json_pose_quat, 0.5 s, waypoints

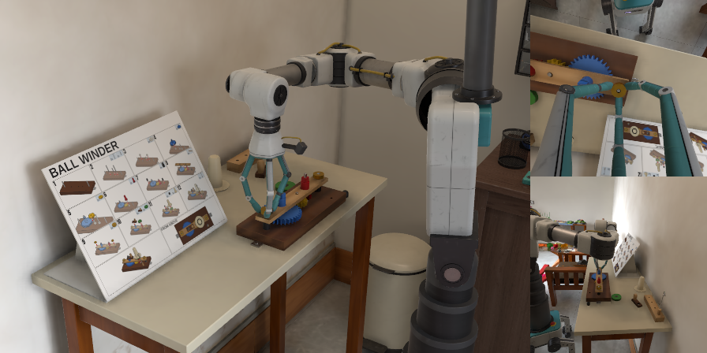R 434 -127 76, 0 0 -100, 60 80 0, 24, tips 0 -19 199, 15 11 199, -15 9 199. Base. Camera 63 1324 869, 23 -88 -43, -97 -25 1
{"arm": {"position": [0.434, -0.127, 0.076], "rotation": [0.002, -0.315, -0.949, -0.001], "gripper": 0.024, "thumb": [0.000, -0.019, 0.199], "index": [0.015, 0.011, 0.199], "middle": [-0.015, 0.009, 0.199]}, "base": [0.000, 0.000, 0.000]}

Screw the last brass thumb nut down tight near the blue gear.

{"arm": {"position": [0.433, -0.126, 0.076], "rotation": [0.002, -0.738, -0.675, -0.001], "gripper": 0.009, "thumb": [0.000, -0.005, 0.194], "index": [-0.003, -0.003, 0.191], "middle": [0.001, -0.001, 0.192]}}
